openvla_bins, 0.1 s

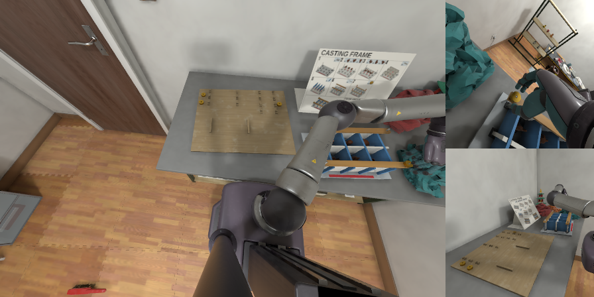R 741 57 583, 0 45 90, 7 89 -44, 36, tips 15 22 124, 24 72 125, 6 72 125, -10 41 63, -22 40 57. Base. Camera 671, 0 -44 -90

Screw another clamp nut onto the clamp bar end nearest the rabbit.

128 125 123 128 128 128 94 128 128 128 128 128 128 128 128 128 128 128 128 128 128 128 128 128 128
